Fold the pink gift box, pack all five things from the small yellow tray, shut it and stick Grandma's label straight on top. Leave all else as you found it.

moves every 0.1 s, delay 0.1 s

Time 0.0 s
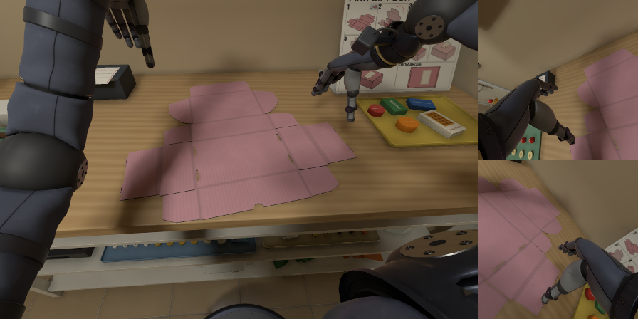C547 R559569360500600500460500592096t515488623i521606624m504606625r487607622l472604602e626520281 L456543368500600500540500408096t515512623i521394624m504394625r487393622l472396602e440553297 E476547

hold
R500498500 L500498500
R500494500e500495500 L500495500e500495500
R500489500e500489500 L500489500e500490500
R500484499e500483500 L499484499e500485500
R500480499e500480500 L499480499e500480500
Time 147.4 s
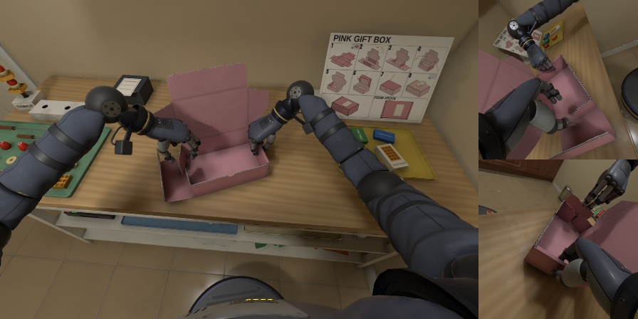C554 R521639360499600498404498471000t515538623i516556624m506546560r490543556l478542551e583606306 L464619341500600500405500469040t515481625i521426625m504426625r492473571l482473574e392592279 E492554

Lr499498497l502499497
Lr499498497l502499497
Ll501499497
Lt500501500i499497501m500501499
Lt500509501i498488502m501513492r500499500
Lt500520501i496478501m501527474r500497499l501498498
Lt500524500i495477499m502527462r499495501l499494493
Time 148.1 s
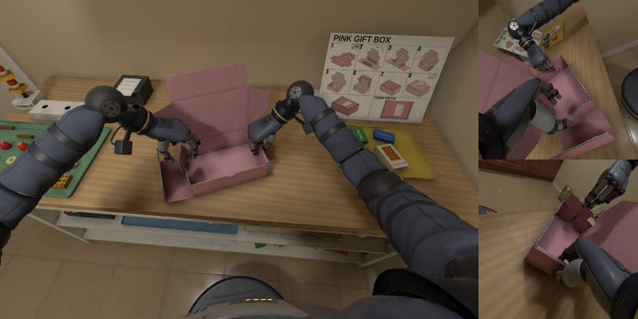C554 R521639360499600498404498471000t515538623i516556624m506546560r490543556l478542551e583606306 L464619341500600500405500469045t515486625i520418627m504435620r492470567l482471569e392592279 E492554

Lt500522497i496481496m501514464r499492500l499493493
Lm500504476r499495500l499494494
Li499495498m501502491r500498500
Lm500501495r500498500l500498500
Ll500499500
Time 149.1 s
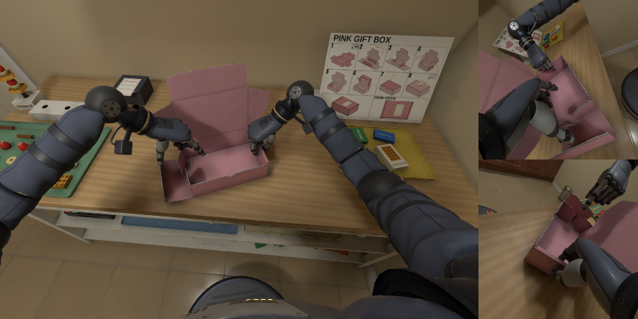C554 R521639360499600498404498470000t515538623i516556624m506546560r490543556l478542551e583606306 L464619341500600500405500469071t515512623i521395624m506456575r490461573l479462561e392592279 E492554

Lr499498507
Lr500497507
Lr500496507
Lr500496507
Lr500496507
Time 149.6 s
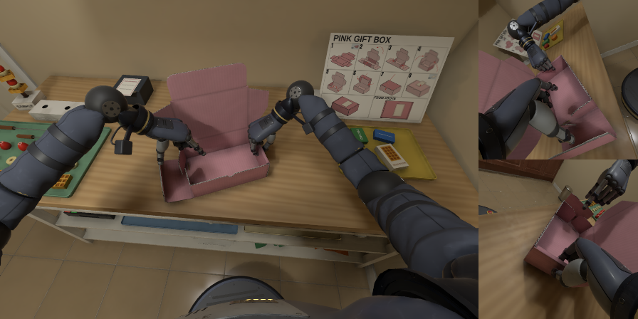C554 R521639360499600498404498470000t515538623i516556624m506546560r490543556l478542551e583606306 L464619341500600500405500469071t515512623i521394624m506456575r489458584l479462561e392592279 E492554

Lr500495507
Lr500495507
Lr500494506
L500501503r500494506
L498500503499496498500r500493506
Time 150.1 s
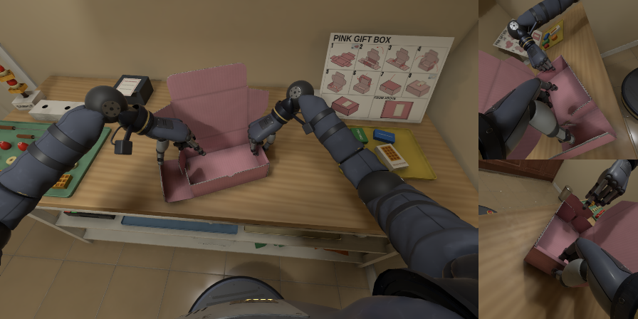C554 R521639360499600498404498470000t515538623i516556624m506546560r490543556l478542551e583606306 L464619341500600500405500469071t515512623i521394624m506456575r489450595l479462561e392592279 E492554

L495498503499491495500r500493506
L492496502499487493500r500492505
L491495502499484493500r499493505
L491496502499483493500r499495504
L491496502499484493500r500497504
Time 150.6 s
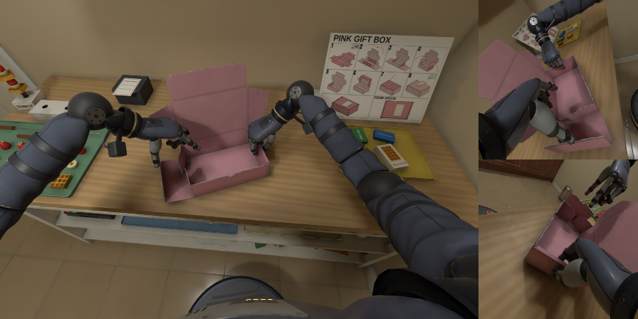C554 R521639360499600498404498470000t515538623i516556624m506546560r490543556l478542551e583606306 L461616340510599500414509449071t515512623i521394624m506456575r488438604l479462561e388592273 E492554

L491495501499484492500r500498503
L491496501499484492500r500498503
L491497501499484492500r500497503
L491497500499484492500r500497503
L491498499499484492500r500497503
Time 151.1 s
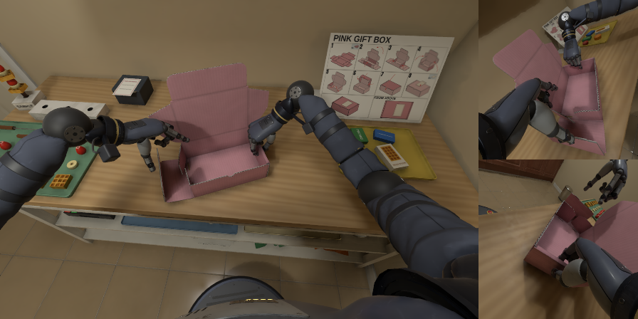C554 R521639360499600498404498470000t515538623i516556624m506546560r490543556l478542551e583606306 L457613339525597504436519426071t515512623i521394624m506456575r488434609l479462561e382593262 E492554

L491499498499485491500r500498503
L492500497499485491500r500498503
L492502496499485491500r500498503
L492503495499485490500r500497503
L493505494499485489500r500497503
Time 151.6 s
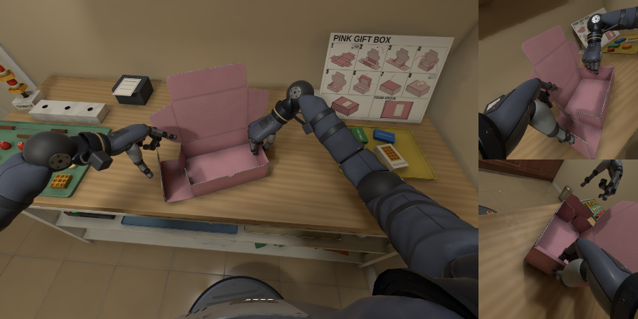C554 R521639360499600498404498470000t515538623i516556624m506546560r490543556l478542551e583606306 L452612336539591512464527411071t515512623i521394624m506456575r488430614l479462561e378592249 E492554

L493506492499486489500r500497502
L493507490499487489500r500497502
L494509489499487489500r500496502
L495509489500486488500r500497502
L495509489500486488500r500497502
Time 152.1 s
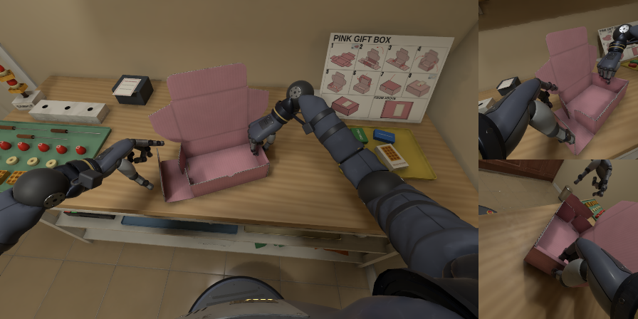C554 R521639360499600498404498470000t515538623i516556624m506546560r490543556l478542551e583606306 L449615330553582523495531405071t515512623i521394624m506456575r488425618l479462561e376592233 E492554

L495509489499487488500r500497502
L494509489499487488500r500497502
L495509489500487489500r500497502
L495509489500486489500
L495509489499486488500
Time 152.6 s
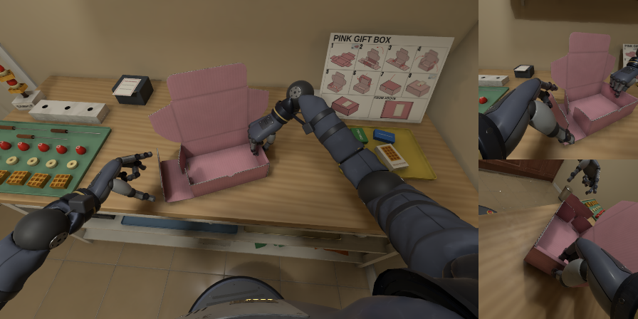C554 R521639360499600498404498470000t515538623i516556624m506546560r490543556l478542551e583606306 L446618323562568538525529408071t515512623i521394624m506456575r488420621l479462561e384601214 E492554

L495509489499487488500
L495509490500487489500
L495508491499488491500
L497506493499491492500
L499504498500495495500
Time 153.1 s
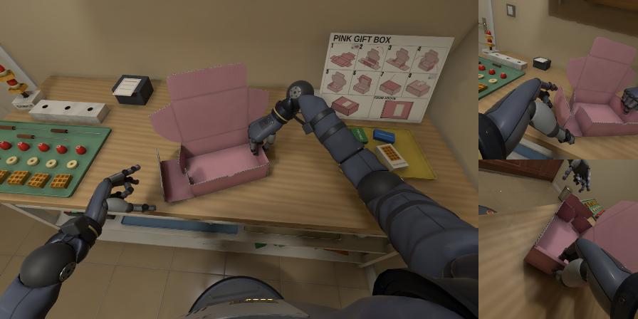C554 R521639360499600498404498471000t515538623i516556624m506546560r490543556l478542551e583606306 L442621316564556553552520417071t515512623i521394624m506456575r488419622l479462561e403611195 E492554

hold
hold
hold
L502519501501500496500
L504537500502499492500
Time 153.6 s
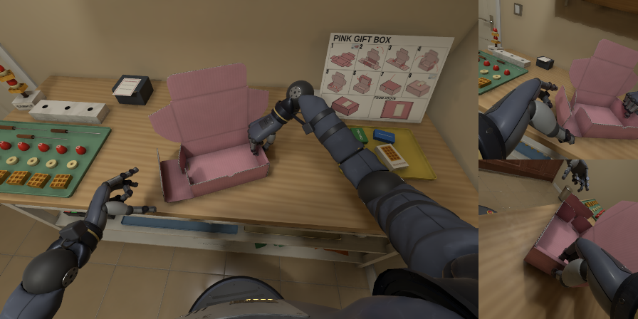C554 R521639360499600498404498470000t515538623i516556624m506546560r490543556l478542551e583606306 L442622316564553556555519419071t515512623i521394624m506456575r488419622l479462561e408612192 E492554

L506548499503498489500
L509549500503498488500
L518536504502499492500
L526518510
L528504511502499503500
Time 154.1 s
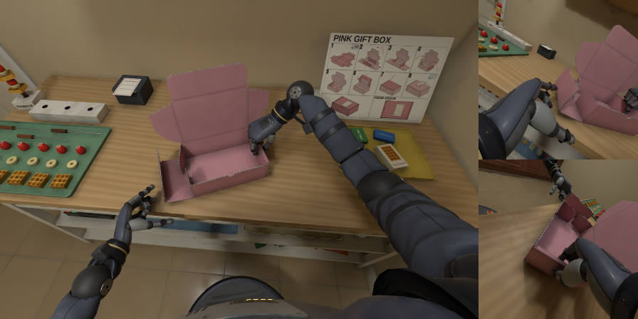C554 R521639360499600498404498471000t515538623i516556624m506546560r490543556l478542551e583606306 L449643315571538559559514421071t515512623i521394624m506456575r488419622l479462561e414615191 E492554

L526496509504498507500
L521491507507498511500
L518487506508498514500i500502501
L518486507506499514500i501504501
L519486510502499513500i501504501
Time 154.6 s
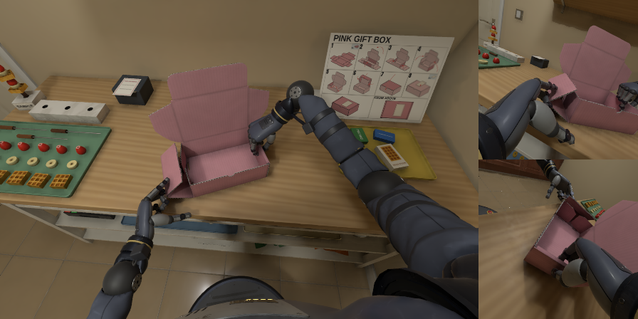C554 R521639360499600498404498471000t515538623i516556624m506546560r490543556l478542551e583605306 L460638319561543566558533425072t515512623i521394624m506456575r488419622l479462561e433622191 E492554

L517488516495498511500i501504501
L515489521490497510500i500505502r500500499e534514522
L512491525486497509500i499505502r500498499e529515531
L509494526485496508500i498503501e522516539
L507497527486495507500i499495498r501497501e517514541
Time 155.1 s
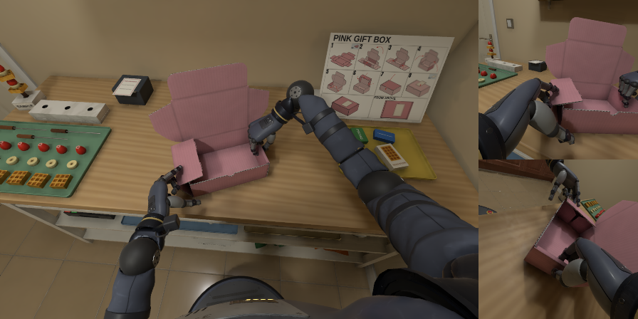C554 R521639360499600498404498471000t515538623i516556624m506546560r490543556l478542551e583606306 L467633327548563561555533423068t515512623i521401626m506457574r487419621l479462561e451628199 E492554

L508500527488494507500e514511541
L509502523489495509500i500492497r502500502e509508538
L509503518490497512500i500494498r502502502e501507534
L507504514489499514500r502504501e490507533
L505506510489500515500i500495498r501505500e480505535
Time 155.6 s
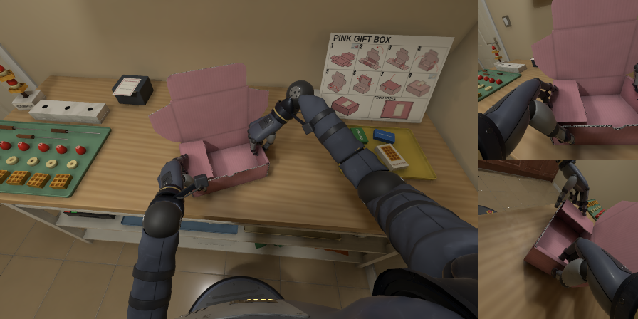C554 R521639360499600499404498471000t515538623i516556624m506546560r490543556l478542551e583605306 L471632337530581550556527422070t515512623i521397625m506457575r488418623l479462561e457633219 E492554

L503507507488501515500i500495498r499503498e475504535
L503508506487502514500t500498501i500495498r498500498e474501536
L502509505486504513500t500496501i500495498r497497498e472498538
L501508504486506512500i500495498r498495498e471496539
L500508504485507511500i499497499r499495499e471493540
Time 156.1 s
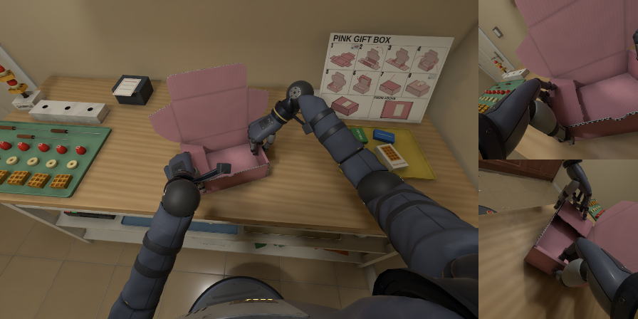C554 R521639360499600499404498471000t515538623i516556624m506546560r490543556l478542551e583605306 L471635338508595531547524415073t515511623i521391623m506456575r486419621l479462561e445634239 E492554

L500508503484508509500t500496501i499502500r501497501e474490539
L499507503483508505500i499508503r503501502e485491532
L499506503483508502500
L500504503489506500500
hold
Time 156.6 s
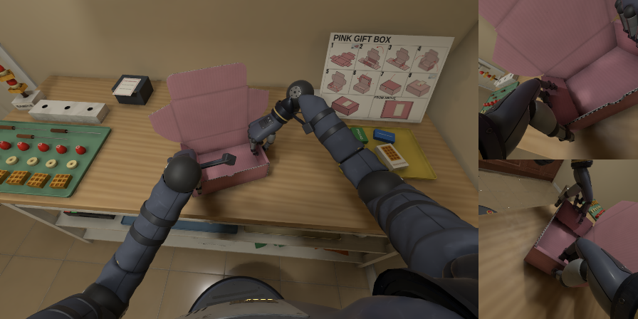C554 R521639360499600498404498471000t515538623i516556624m506546560r490543556l478542551e583605306 L471636337499600505533505406069t515509624i521393624m506457575r487417622l479462561e436630256 E492554

Lt499504499r500504500
Lt500500501r500506500
Lt500497501i494510502r501527489l499499499
L503500503497505499500t500496501i494511501r503543457e491496507
L505497502496510499500t500501500i495510501r503534446e482492513
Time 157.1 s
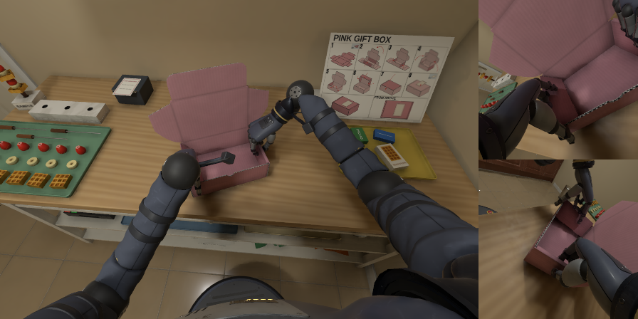C554 R521639360499600499404498471000t515538623i516556624m506546560r490543556l478542551e583605306 L471636336499600503531503405069t515511623i519398625m506456575r487434616l479462560e436630257 E492554

L503498501497513499500i497507500e481493508
L499500500498514500500i499507500
L495501499499515500500i500507501
L494501499499515500500i500507501
L494501499499516499500i499507500
